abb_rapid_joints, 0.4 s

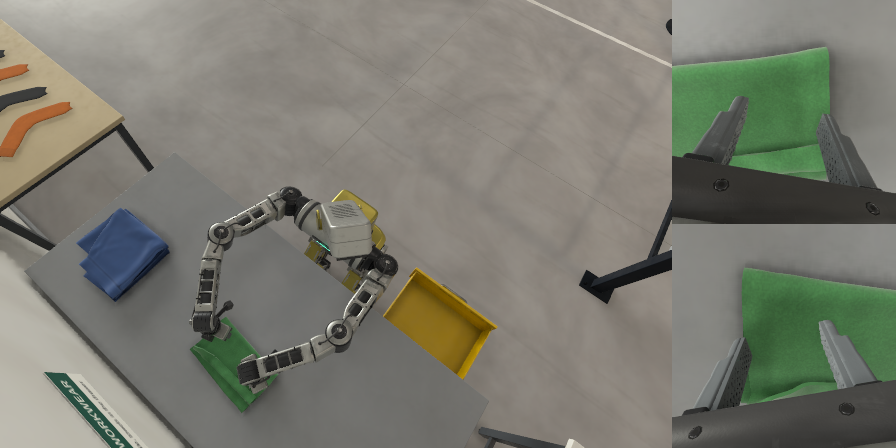R joints 104 16 -102 57 106 -91 26, 568 -119 864, 0 0 -100, -24 97 0, 60. L joints 101 7 -98 41 102 -94 9, 589 90 865, -1 0 -100, 43 90 0, 60. Torso joints 241. Base. Camera 507 267 2217, -37 -21 -91, -61 79 6
T_ROB_R: MoveAbsJ [104.2,16.3,-101.7,57.1,105.6,-91.1,25.7], vmax, fine, tool0;
T_ROB_R: g_MoveTo 59.6;
T_ROB_L: MoveAbsJ [101.1,6.5,-97.9,41.4,102.2,-94.3,9.2], vmax, fine, tool0;
T_ROB_L: g_MoveTo 60.0;
Set_torso [240.8];
Set_base [0.0,0.0,0.0];

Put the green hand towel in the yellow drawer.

T_ROB_R: MoveAbsJ [104.5,15.8,-104.3,56.9,107.2,-89.2,41.5], vmax, fine, tool0;
T_ROB_L: MoveAbsJ [100.5,6.9,-98.3,42.2,102.3,-93.2,25.0], vmax, fine, tool0;
Set_base [-0.2,0.0,0.0];
